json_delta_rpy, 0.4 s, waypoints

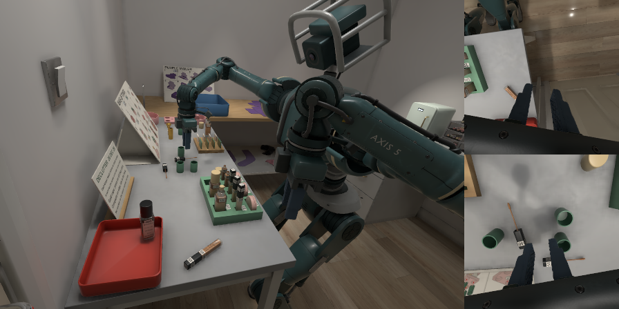R 426 -259 902, -1 0 -100, -16 99 0, 23. L 310 330 1035, 0 -1 -100, 35 94 0, 28. Base. Camera 551 634 1305, -31 -85 -43, -95 29 11

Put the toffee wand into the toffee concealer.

{"right": {"position": {"x": 19.2, "y": -43.8, "z": -45.5}, "rotation": {"roll": 0.0, "pitch": 0.0, "yaw": 1.5}}, "left": {"position": {"x": 0.3, "y": -0.5, "z": -1.0}, "rotation": {"roll": 0.3, "pitch": 0.2, "yaw": -0.3}}, "base": {"forward": -0.1, "left": -0.1, "turn_left": 0.0}}
